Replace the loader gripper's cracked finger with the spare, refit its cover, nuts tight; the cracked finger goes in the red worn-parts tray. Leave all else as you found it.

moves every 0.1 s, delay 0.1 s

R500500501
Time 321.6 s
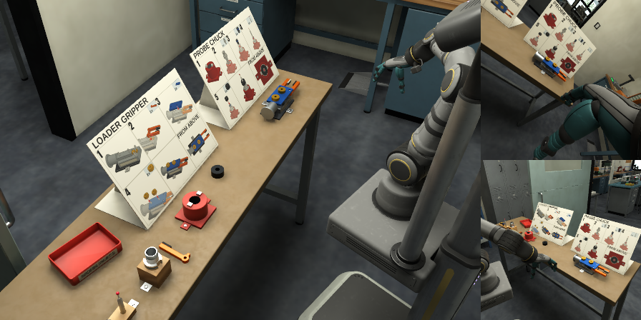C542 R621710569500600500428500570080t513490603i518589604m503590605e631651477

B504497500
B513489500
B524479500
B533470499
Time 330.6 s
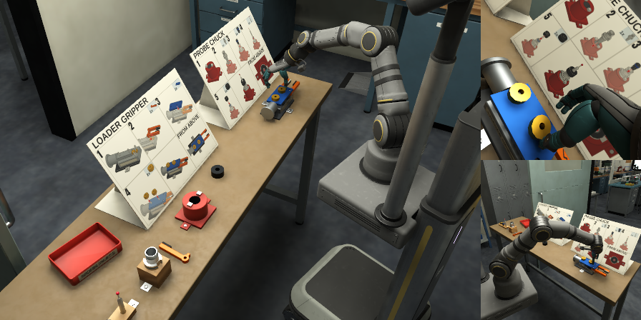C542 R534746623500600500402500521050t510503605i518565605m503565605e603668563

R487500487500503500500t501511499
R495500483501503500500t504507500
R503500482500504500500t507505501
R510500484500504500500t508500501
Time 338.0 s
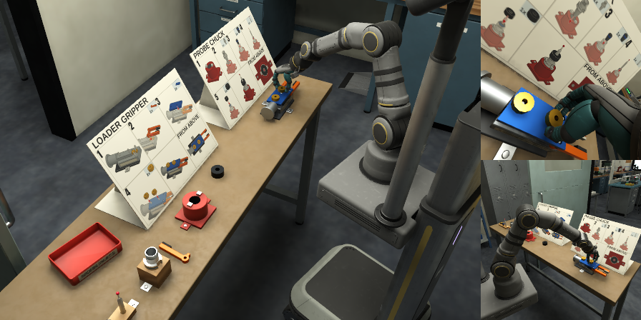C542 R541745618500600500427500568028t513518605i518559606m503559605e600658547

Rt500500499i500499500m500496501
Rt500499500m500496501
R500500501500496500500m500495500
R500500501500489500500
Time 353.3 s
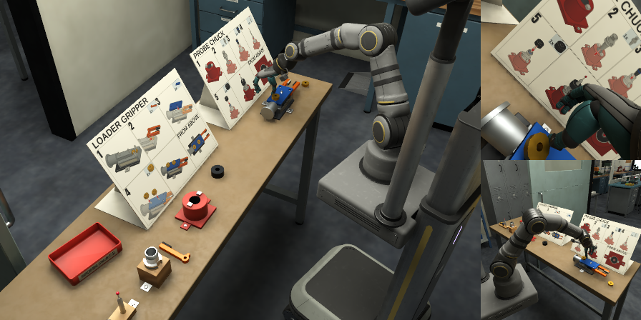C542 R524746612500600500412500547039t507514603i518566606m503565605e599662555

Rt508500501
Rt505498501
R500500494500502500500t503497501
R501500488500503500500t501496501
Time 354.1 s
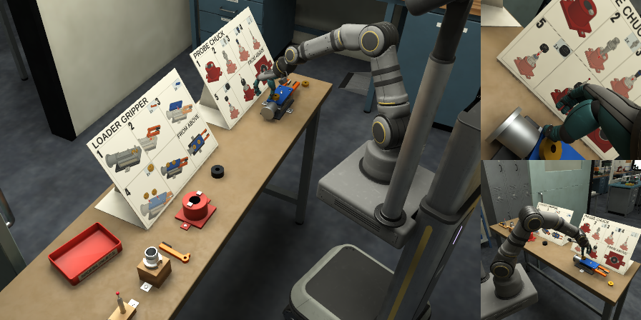C542 R525746606500600500414500550036t517517604i518566606m503565605e599660550

R519500509500505500500t496492500
R515500516500505500500t494493500
R507499520500504500500t492496500
R499499521500504500500t492501500
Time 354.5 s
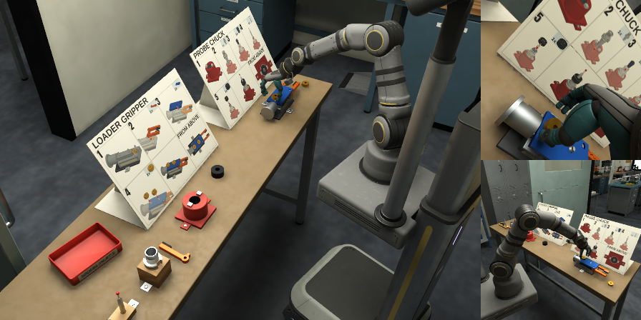C542 R531746607500600500417500555047t518506604i518566606m503565605e602658549

R490499517500504500500t493505500
R485500510500504500500t497506500
R483500502500504500500t500507500
R484500494500504500500t503506500
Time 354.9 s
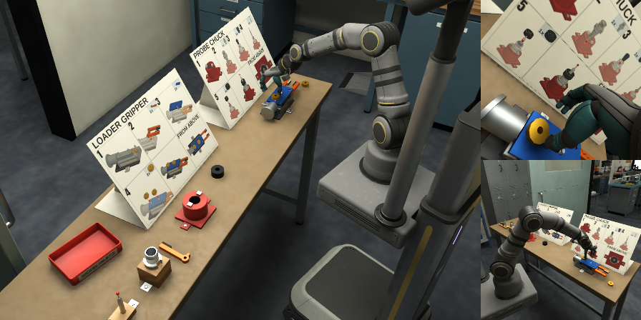C542 R529746613500600500419501559047t507506604i518566606m503565605e599660551

R488500487500505500500t506506500
R494500482500505500500t509504501
R503500482500505500500t509499501
R512501485500504500500t506495501
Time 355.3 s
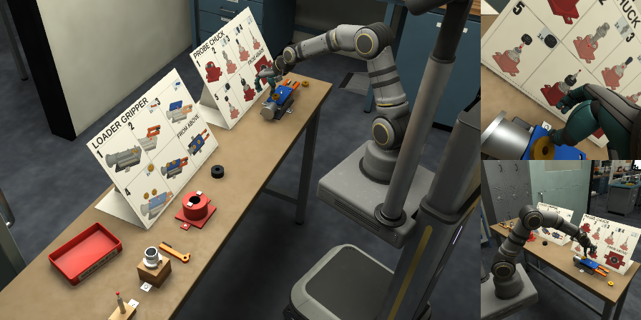C542 R524746611500600500423501563035t509518603i518566606m503565605e595660548

R518500493500505500500t503493501
R520500499500504500500t500493501
R519499500500503500500t497494500
R516499499t495496500
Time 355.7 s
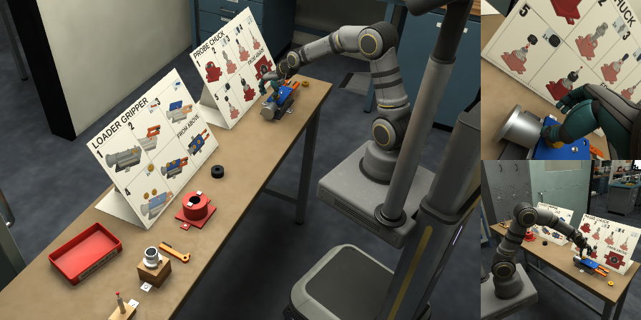C542 R529746606500600500426501567041t519512605i518566606m503565605e597657544

R510500498t495499500
R505500498t497502500
R503500499t499504500
Rt500502500i500496500m500498501
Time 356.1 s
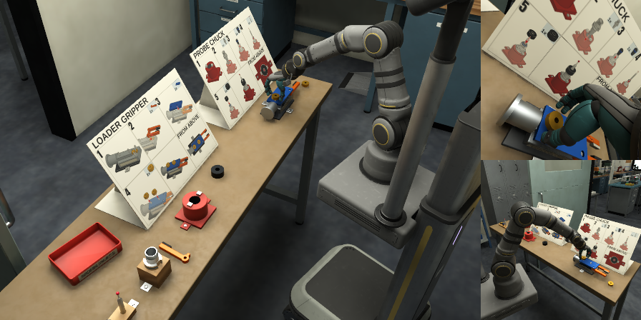C542 R533746606500600500427500568044t513509605i518566606m503565605e599656542

Rt500505500i500494500m500496501
Rt500505500i500494500m500495501
R500500500t500505500i500494500m500494500
Rt500505500i500493500m500494500
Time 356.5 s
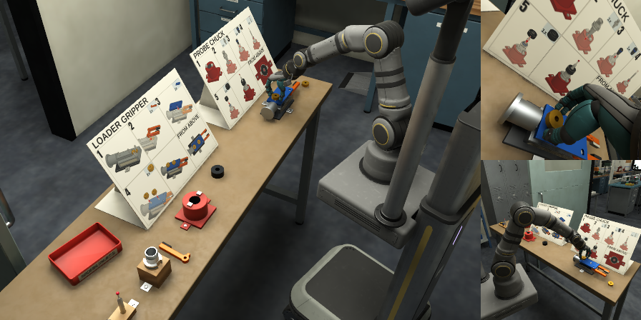C542 R534746606500600500427500568034t513514605i518560606m503562606e599656542

Rt500505500i500493500m500494500
Rt500505500i500493500m500494500
Rt500501499i499499499m500494499
R501500500500499500500t500503499i499495499m500498499
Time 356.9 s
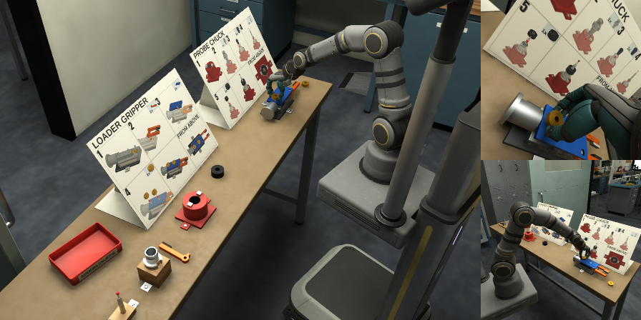C542 R534746606500600500427500568024t513518605i518555606m503555606e599656542

R501500500500492500500t500508499i499493498m500498499
R501500500500485500500t500513497i500490497m500497498
R501499501500480500500t500514497i500488496m500495498
R500498501500478500500t500514497
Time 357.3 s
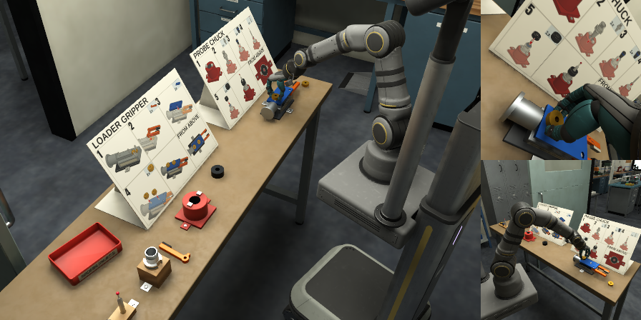C542 R534746606501600500422500562023t513519605i518554606m503554606e601656544

R500495501500479500500
R501491501500481501500
R501486501500488501500
R500483501
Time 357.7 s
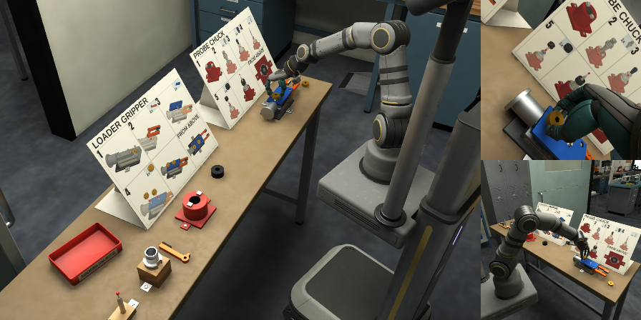C542 R534745606501600500409501541022t513519605i519553606m503554605e607658550

R499487500500498500500
hold
hold
hold
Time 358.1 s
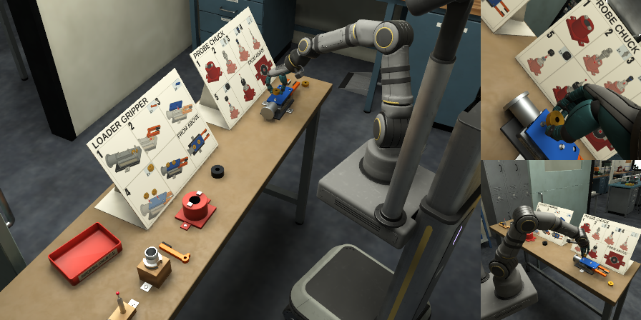C542 R534740606500600500407500536022t512519605i519553606m503554605e608658550

R496499492
R492498481
R485497466500502500500
R480498456499503500500
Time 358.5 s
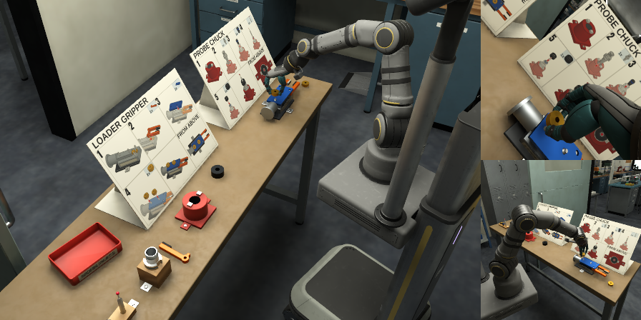C542 R532740602500600500407500536022t512519605i519553606m503554605e608657548

R476503449499504500500
R476511449500505500500t502514497
R482525461500505500500
R489537476500505500500
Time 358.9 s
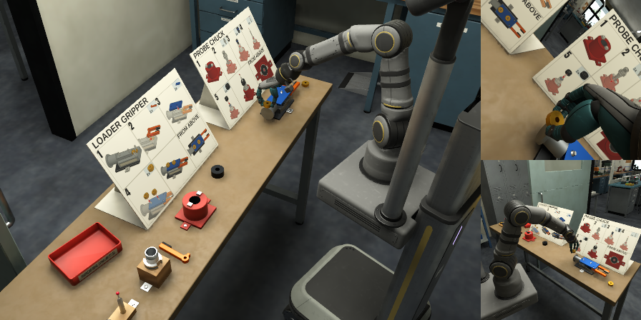C542 R524742584500600500409500541022t513519605i519553606m503554605e604654539

R496541490500505500500
R499538496500504500500
R500528499500503500500
R500519500
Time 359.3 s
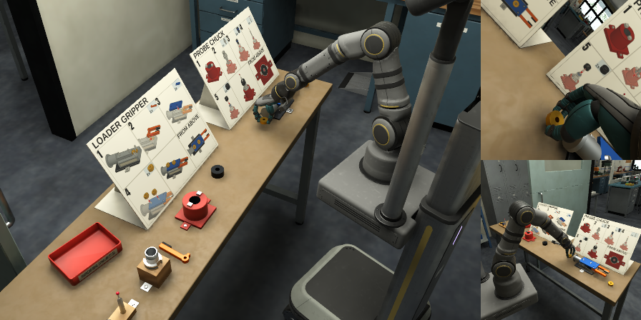C542 R522755580500600500411500546022t513519605i519553606m503553605e597656541

R500510501
hold
R501501501
hold
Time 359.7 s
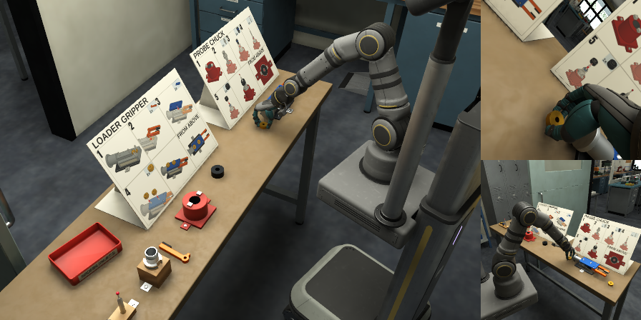C542 R522759580500600500412500547022t513519605i519553606m503553605e594657542

hold
Rt501511498i499492498m501497499
R500499501t500504499i499497499m500499499
Rt500499500i500501500m500501500
R500497501t500499500i500501500m500501500
R500489500t500499500i500502500m500502500
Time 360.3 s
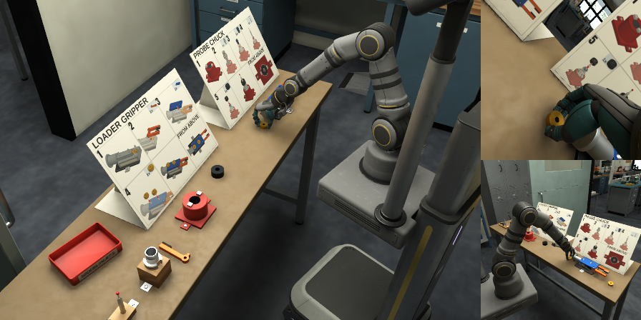C542 R522759580500600500412500547024t513518605i519554606m503554605e595657543

R500478500i500500499m500501500
R501464502t500497500i500503500m500503500
R503454506t500492500i500511500m500510500
R509455519t500488500i500516500m500515500
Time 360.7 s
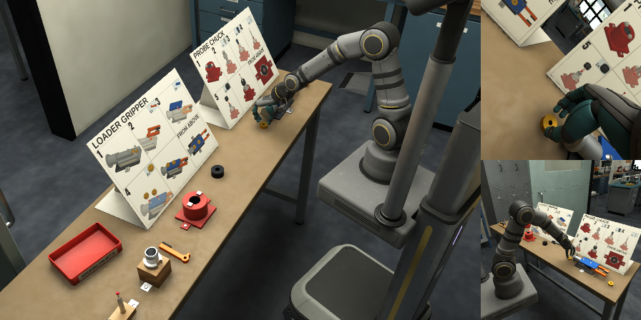C542 R522753580500600500412500547027t513516605i519556605m503556605e597655539

R516463533t500485500i499518500m500518500
R522478547t500486500i499516500m500516500
R526489554t500492500
R527497556
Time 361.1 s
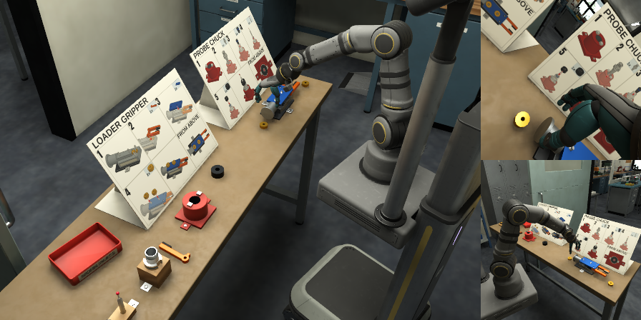C542 R527739590500600500412500547063t513500605i518576606m503576606e604653538

R525500553
R522503546t500501500
R518505537
R512509525
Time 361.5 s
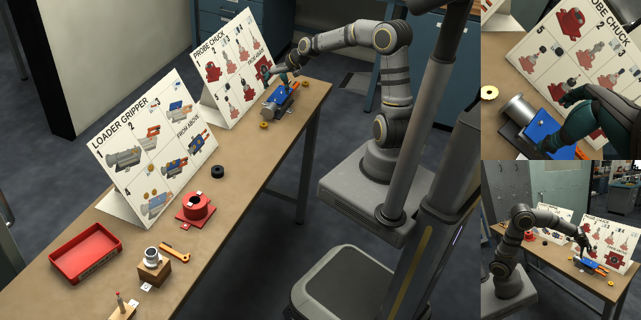C542 R535739608500600500412501547070t512497605i518581606m503580606e607657547

R507512514
R503510506
hold
hold
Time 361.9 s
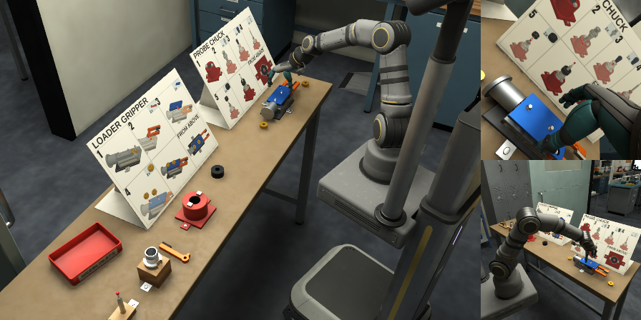C542 R539742615500600500412500547070t513498605i518581606m503580606e608659552

hold
R499507500
R499514500
R500518500
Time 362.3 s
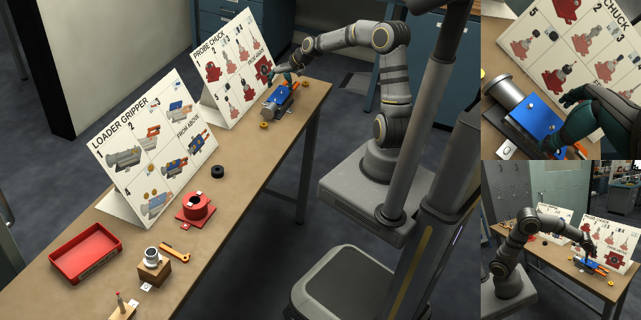C542 R539744615500600500412500547070t513498605i518581606m503580606e608660553

R500516500
R500513500
R500509500t500501500i500499500m500498500
R500505501t500503500i500497500m500495500
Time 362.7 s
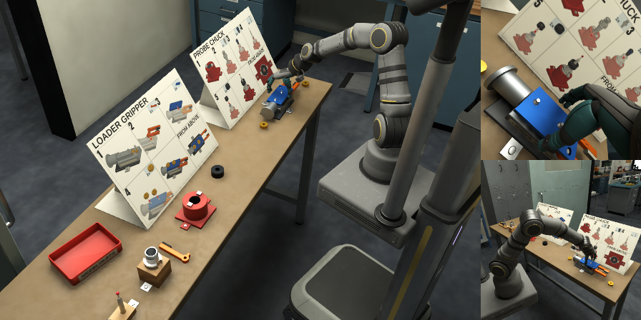C542 R538750615500600500412500547070t513498605i518581606m503580606e607661555

hold
Rt500502500i500497500m500495500
R500500500t500502500i500497500m500495500
Rt500502500m500495500
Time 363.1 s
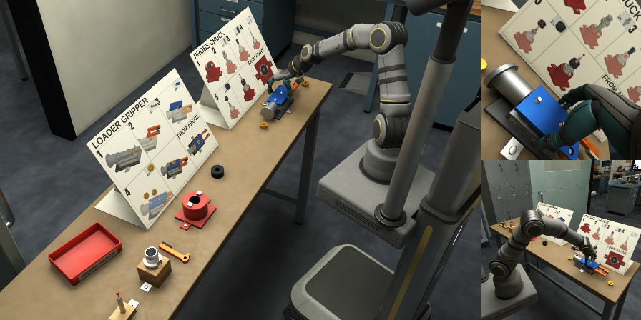C542 R538750615500600500412500547062t513501605i518577606m503575606e607662556

Ri500497500m500495500
Rt500502500m500495500
Rt500498500i500497500m500500499
hold
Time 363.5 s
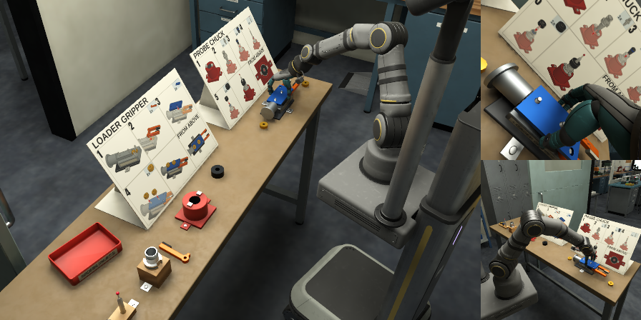C542 R538750615500600500412500547057t513502605i518574606m503570606e607662556

Ri500497500
Rt500498499i500497499
hold
Rt500498500i500496500m500500501
Rt500506501m500498500
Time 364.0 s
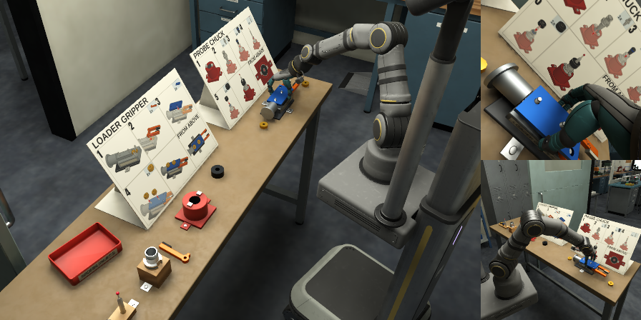C542 R538750615500600500412500547059t513499604i518570605m503571605e607662556

R500498500t501514501i500492500m500496500
R501497500t501520500i500489499m500494499
R501493500t501517500
R500490500t500517499i500487498m500494499
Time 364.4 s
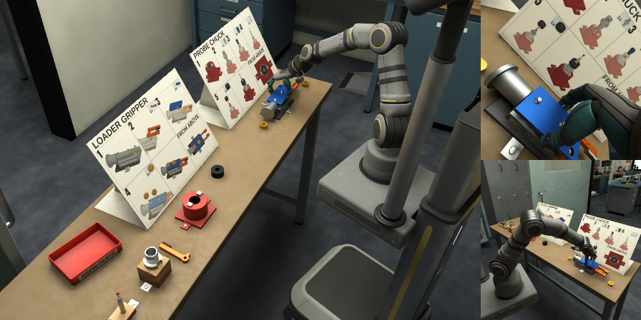C542 R539750615500600500412500547053t513503605i518569605m503570605e607662556

R500486500m500493499
R500484500
R500483500
R500483500
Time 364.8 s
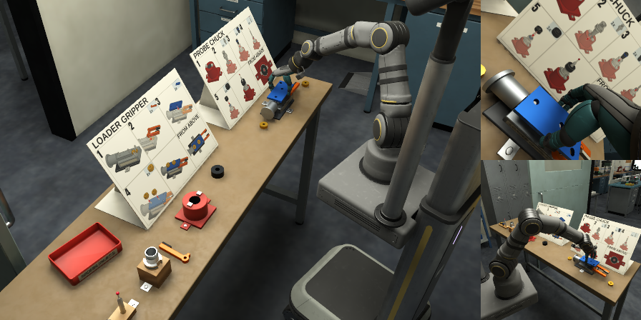C542 R538745615500600500412500547053t513503605i518568605m503569605e607660554

R500487501
hold
hold
hold
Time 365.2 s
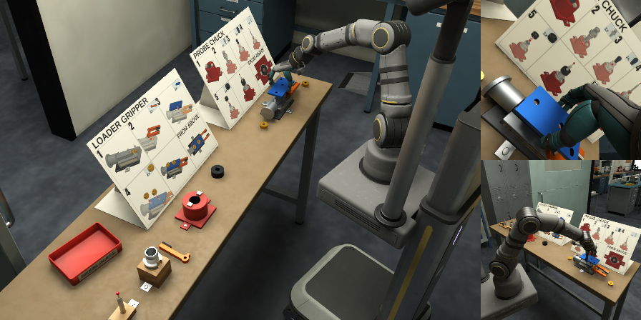C542 R538742615500600500412500547053t512503605i518568605m503569605e608659552

hold
R496499491
R490499480
R482497465
R477497455t502518499i499489498m501495499
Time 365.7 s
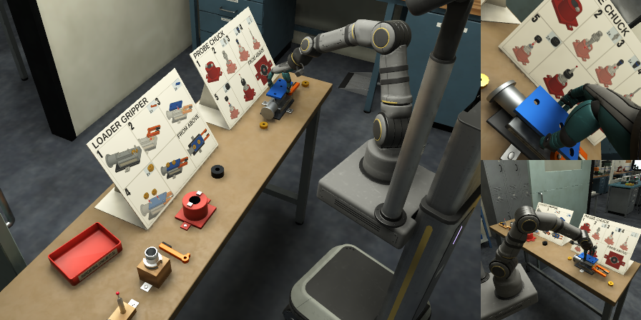C542 R536742611500600500412500547053t512503605i518568605m503569605e607658550

R473496447
R471496443
R470496442
R470496441
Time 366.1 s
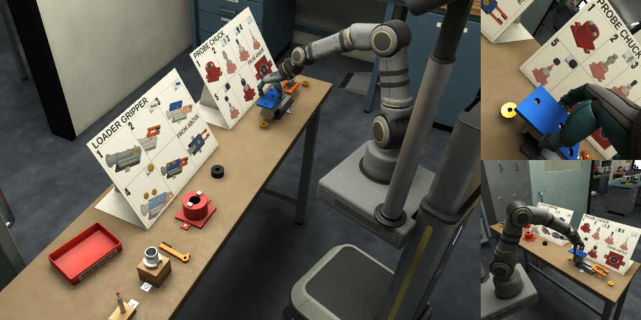C542 R527740592500600500412500547053t513503605i518568605m504569605e604654541

R470496441
R471497442
R472505444
R474514450
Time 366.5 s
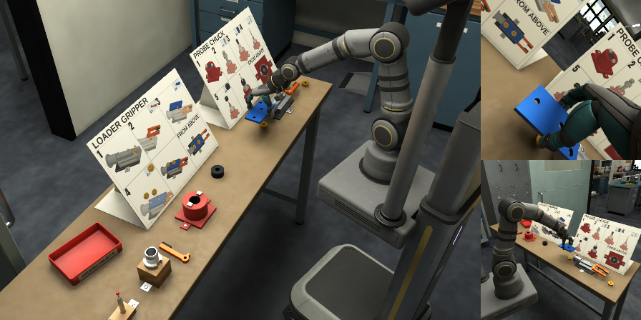C542 R516740572501600500412500547053t513503605i518568605m504569605e600652531

R482530466
R490541482
R497543494
R500538498
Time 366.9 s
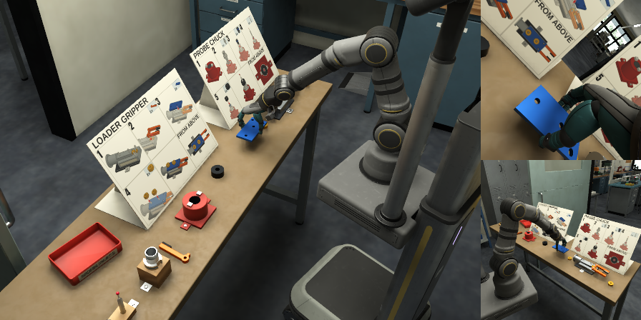C542 R510750560501600500412501547053t513503605i518568605m504569605e593654529

R501527500
R501518501
hold
R501503501
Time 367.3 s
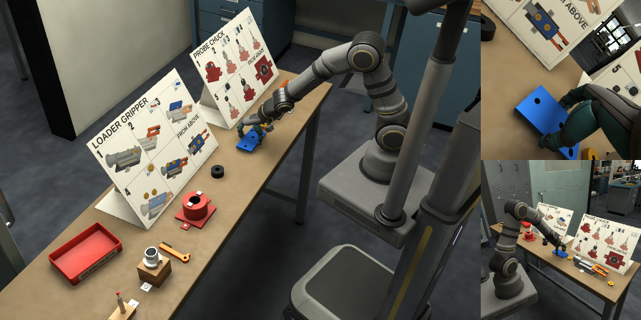C542 R510760560500600500412500547053t513503605i518568605m504569605e585657527

hold
hold
hold
R500500501t500509500i500494500m500497500
Rt500501500i500499500m500499500
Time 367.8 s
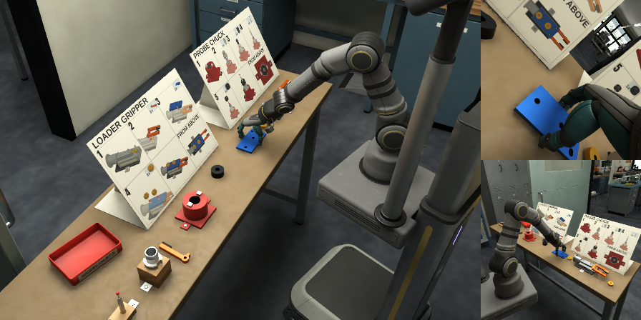C542 R511760560500600500412500547053t513503605i518568605m504569605e584657527

Rt500499500i500501500m500501500
R500497500t500499500i500502500m500502500
R500489500t500499500i500503500m500503500
R500478501t499501500i500497500m499500500
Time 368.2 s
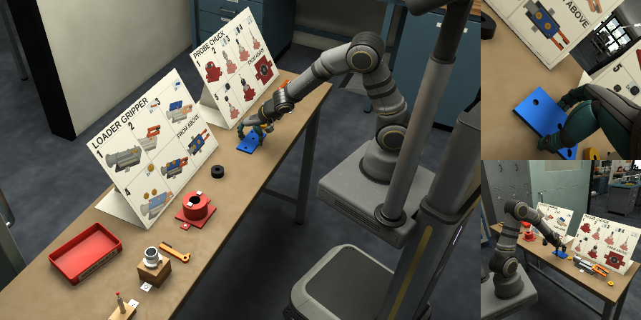C542 R510760560500600500412500547057t513500604i518570605m504570605e584657527

R501463502i500490500m499500500
R502453505t500504500i500498500m500499500
R508452517t500511501i500496500m500496500
R514460531500500500500t500505500i500496500m500495500
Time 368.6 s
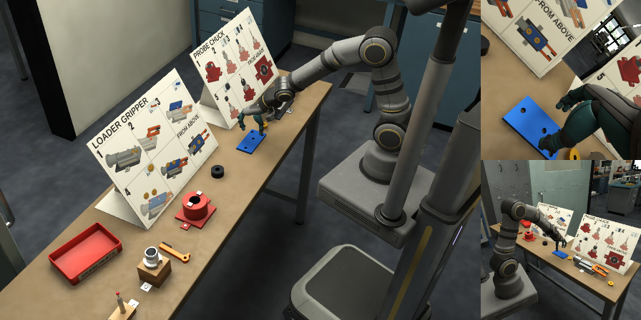C542 R511747561500600500412500547052t513503604i518565605m503570605e592654529

R520475546t500507500m500491500
R523488554t500510499i500495500m500495500
R525496559t500511500m500495500
R527499560t500504500i500499500m500499500
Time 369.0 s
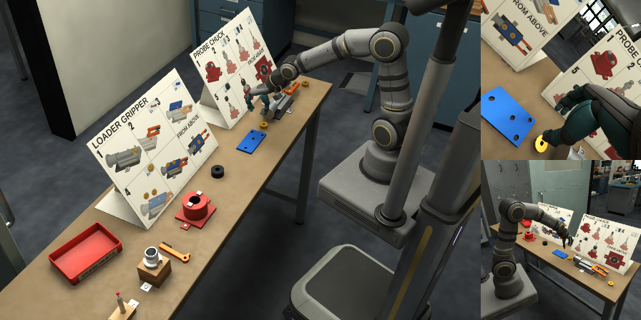C542 R517739576500600500412500547035t513513604i518559605m503562605e600652532

R527500560t500506499i500494499m500496499
R527500560t500501500i500499500m500498500
R526500560t500503500i500499500m500499500
R526500560t500509498i500496499m500498500
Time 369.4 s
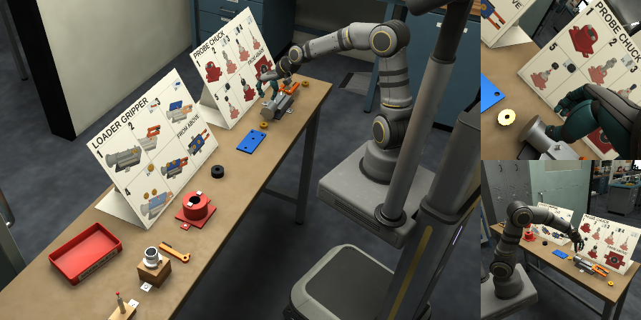C542 R527739597500600500412500547026t513519604i518556605m503559605e603655541

R526500559t500501500i500501500m500500501
R526500559t500506499i500498500m500498500
R525501557t500497501i500504501m500500501
R524502552
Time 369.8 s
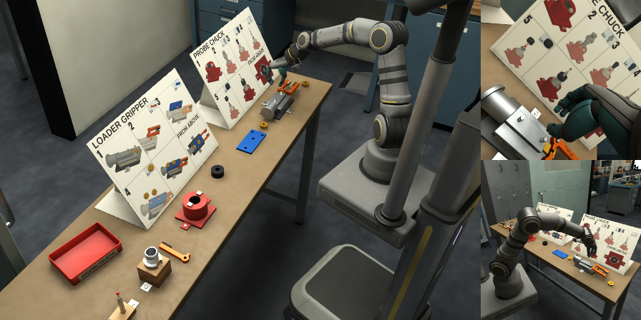C542 R536739618500600500412500547020t513524604i518555605m503558605e606660553

R520507543
R515512533
R509516520m500500499
R504516509
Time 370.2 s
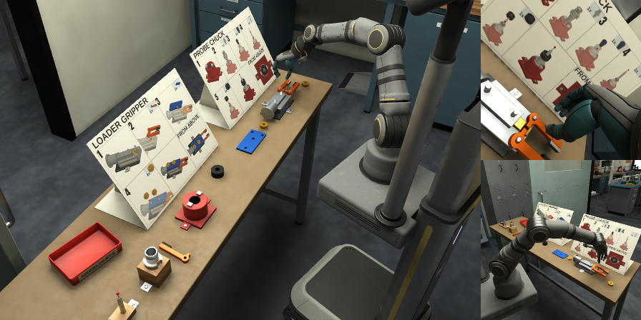C542 R542741633500600500412500547025t513521604i518558605m503558606e608667562

R501511502
hold
hold
hold
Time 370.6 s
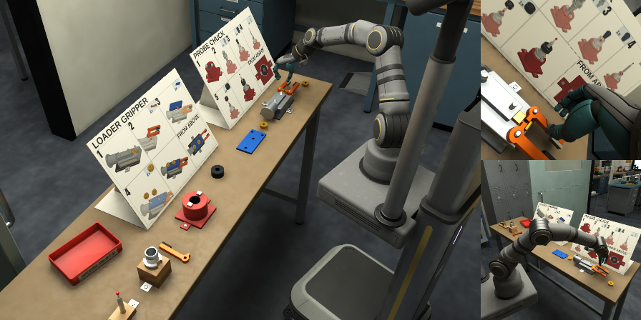C542 R543745634500600500412500547025t513521604i518558605m503558605e608669564

R499507500
R499515501
R499519501
R500517500
R500513500
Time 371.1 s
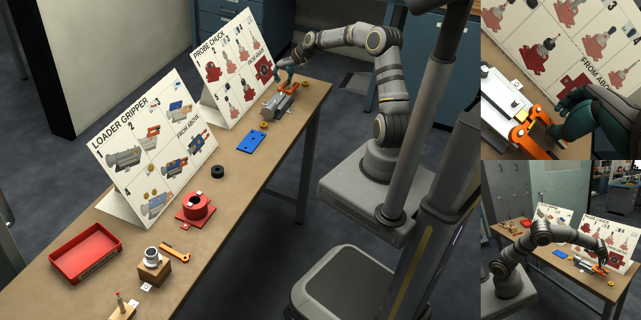C542 R543749634500600500412500547025t513521604i518558605m503558605e608670566

R500509500t500503500i500497500m500498500
R500506500t500505500i500495500m500496500
Rt500505500i500495500m500496500
Rt500504500i500495500m500496500
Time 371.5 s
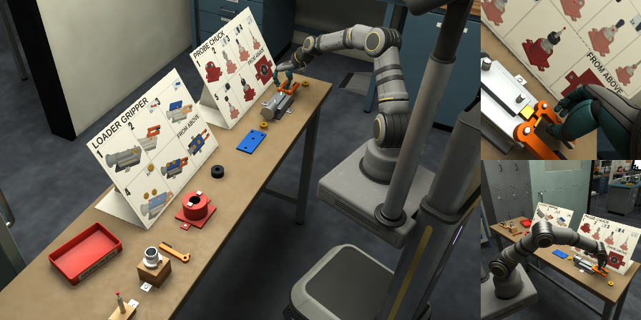C542 R543753634500600500412500547020t513523604i518556605m503556605e608672567

Rt500504500i500495500m500496500
Rt500504500i500495500m500496500
Rt500505500i500494500m500496500
Rt500499500i500499500m500495500
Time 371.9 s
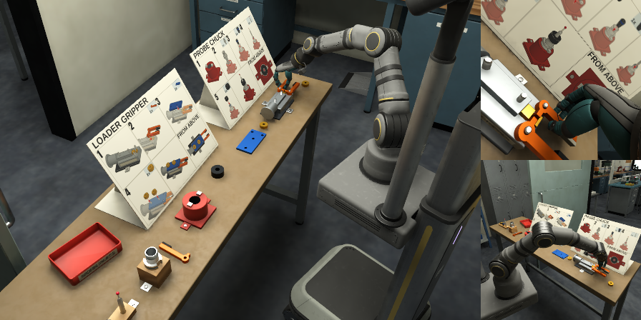C542 R543753634500600500412500547011t513527605i518550606m503552605e608672567

Rt500505499i500496499m500499500
Rt501512496i499493497m500499499
Rt501518494i499489496m500497498
Rt502518493i499489495
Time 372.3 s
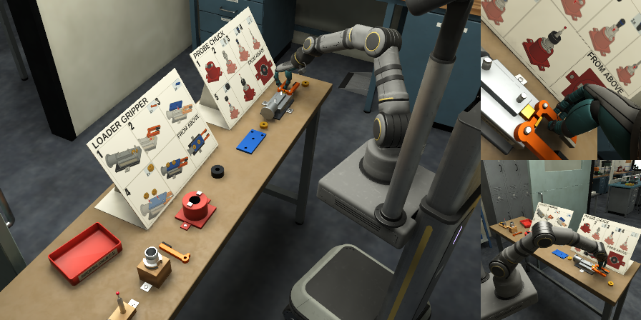C542 R543753634500600500412500547009t513527605i518549606m503550605e608672567

Ri499488496m500494498
R500498501499500501500t502517494i499488495
R500496501497500502500
R500494501496500502500
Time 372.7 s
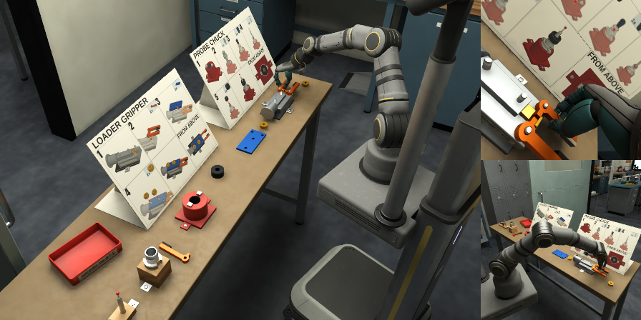C542 R543753634500600500412500547008t513529604i517549606m503550605e608672567

R501492501496500502500
R501490501497500502500
R501489501497500501500
R500488500499500500500
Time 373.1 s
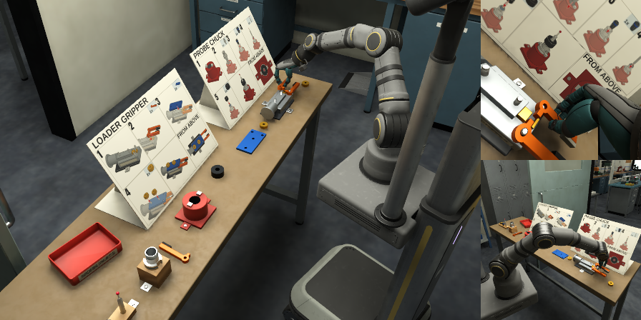C542 R543751634497600495412500547008t513528604i517548605m503550605e609673568

R499486500501500499500
R499484499504500498500
R499482499505500497500
R500477499504500498500
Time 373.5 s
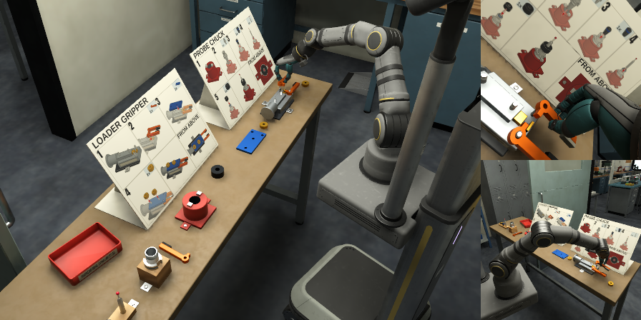C542 R543746634498600496412500547008t513528604i517548605m503550605e609671566

R499472497502501499500
R495469487501505500500
R490470475500509500500
R485479463500512500500
